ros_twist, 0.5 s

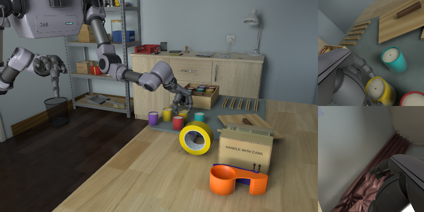R 475 -245 296, 80 -29 -53, 53 -7 84, 96, tips 15 -12 123, 26 105 124, 5 106 125, -16 106 122, -40 102 103. L 588 278 63, 0 0 -100, -32 -95 0, 27, tips 15 -17 124, 23 -75 126, 5 -43 74, -11 -40 66, -27 -38 59. Base. Camera 1226 -632 496, -61 71 -35, 76 65 -2

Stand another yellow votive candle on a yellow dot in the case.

right_twist: {linear: {x: 0.000, y: 0.000, z: 0.000}, angular: {x: 0.00, y: 0.00, z: 0.00}}
right_gripper: {position: 0.096}
right_thumb: {thumb_x: 0.000, thumb_y: 0.000, thumb_z: 0.000}
right_index: {index_x: 0.000, index_y: 0.000, index_z: 0.000}
right_middle: {middle_x: 0.000, middle_y: 0.000, middle_z: 0.000}
right_ring: {ring_x: 0.000, ring_y: 0.000, ring_z: 0.000}
right_little: {little_x: 0.000, little_y: 0.000, little_z: 0.000}
left_twist: {linear: {x: 0.000, y: 0.000, z: 0.036}, angular: {x: 0.00, y: 0.00, z: 0.00}}
left_gripper: {position: 0.010}
left_thumb: {thumb_x: 0.004, thumb_y: -0.036, thumb_z: -0.006}
left_index: {index_x: -0.002, index_y: 0.031, index_z: -0.009}
left_middle: {middle_x: 0.000, middle_y: 0.000, middle_z: -0.010}
left_ring: {ring_x: 0.000, ring_y: 0.000, ring_z: -0.009}
left_little: {little_x: 0.000, little_y: 0.000, little_z: -0.007}
cmd_vel: {linear: {x: 0.000, y: 0.000}, angular: {z: 0.000}}
